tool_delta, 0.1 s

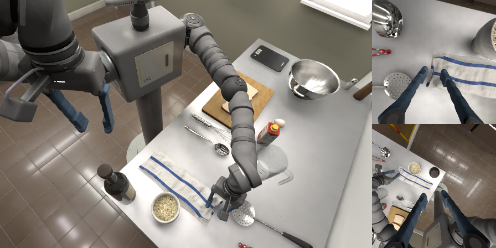R -163 354 210, 0 100 -5, -100 0 0, 38. L 171 769 108, -15 97 -21, -80 0 60, 36. Camera 815, 7 85 52, 100 -8 0

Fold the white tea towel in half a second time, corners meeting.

R500500500 L487500519500500500497
